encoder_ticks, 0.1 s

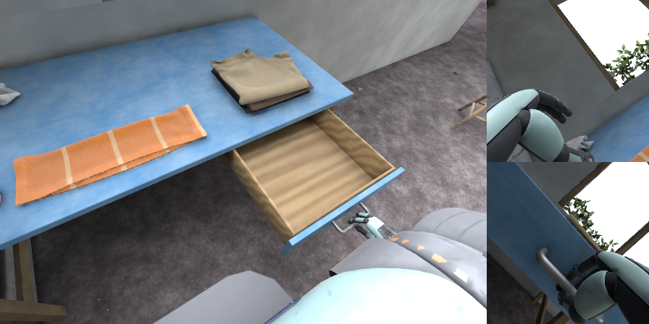R joints -50 37 6 91 -6 41 22, 140 -489 701, 53 0 -85, 85 0 53, 0, tips 12 36 98, 19 48 106, 2 40 104. L joints 6 42 0 127 33 -37 44, 508 259 992, 68 -34 -64, -68 0 -73, 54, tips 12 -6 105, 18 -73 105, 3 -72 105. Torso joints 240. Base. Head -32 49. Camera 123 -41 1354, 46 -34 -82, -52 -85 7
1483,2470,2117,3079,1984,2515,2293,0,12,36,98,19,48,106,2,40,104,2115,2524,2046,3496,2427,1629,2550,54,12,-6,105,18,-73,105,3,-72,105,240,0,0,2048,1690,2602

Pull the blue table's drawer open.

1481,2470,2118,3079,1984,2517,2292,2,12,33,98,20,51,107,2,43,103,2116,2524,2046,3494,2427,1630,2550,54,13,-6,105,18,-73,105,3,-73,105,240,0,0,2048,1691,2601
